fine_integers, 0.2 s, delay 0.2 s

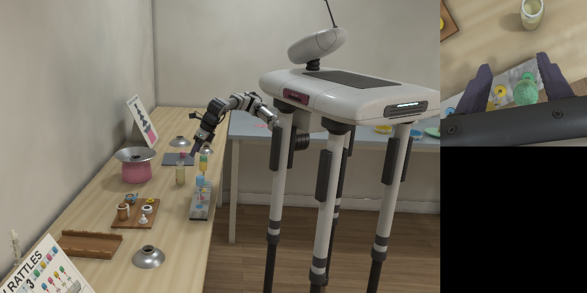R 444 368 191, 28 31 -91, 73 -68 -1, 54. Base. Camera -985 981 793, 83 -43 -35, -45 -89 2
44363,36848,19127,-26683,-11522,-5759,5364,0,0,0

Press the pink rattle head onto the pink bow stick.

56342,34193,17220,-28892,-6998,-6396,5363,-9,-4,-3
